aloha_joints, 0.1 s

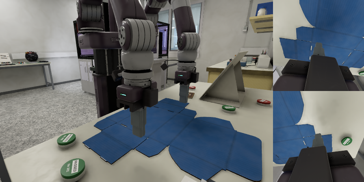R joints 10 72 11 61 0 36 -24, 558 -275 87, 1 0 -100, 24 -97 0, 0. L joints -23 64 19 71 0 27 37, 484 13 84, 0 0 -100, 24 -97 0, 0. Torso joints 835. Base. Camera 809 -464 283, -77 57 -28, 59 80 -2
[-0.396, 1.108, 0.330, 1.237, -0.005, 0.468, 0.643, 0.00, 0.171, 1.258, 0.196, 1.058, 0.000, 0.620, -0.416, 0.00, 0.835, 0.000, 0.000, 0.000]

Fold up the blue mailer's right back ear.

[-0.398, 1.154, 0.327, 1.202, -0.005, 0.462, 0.646, 0.00, 0.170, 1.305, 0.195, 1.024, 0.000, 0.609, -0.415, 0.00, 0.835, 0.000, 0.000, 0.000]
